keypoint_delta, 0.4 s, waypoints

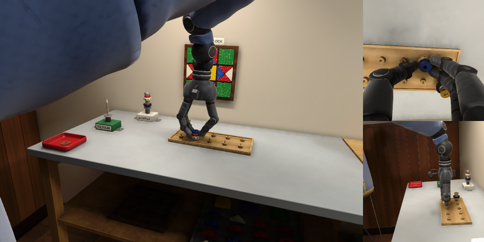R 61 287 786, -4 100 1, -94 -4 35, 22, tips 0 -22 176, 15 22 178, -15 22 178. Camera 331, 1 31 95, 100 -3 0

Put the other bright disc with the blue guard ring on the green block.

R498474501488500504514501495t500505498i500497498m500497498
